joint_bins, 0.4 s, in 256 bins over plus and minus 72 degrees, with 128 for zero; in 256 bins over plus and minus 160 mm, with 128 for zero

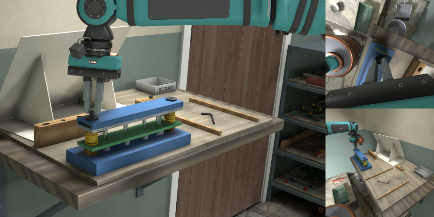R joints -64 5 91 7 84 94, 317 595 151, -11 6 -99, 50 86 0, 13. Base. Camera -734 896 493, 87 -39 -29, -39 -92 7

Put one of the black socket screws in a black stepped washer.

128 128 128 128 128 128 63 128 128 128
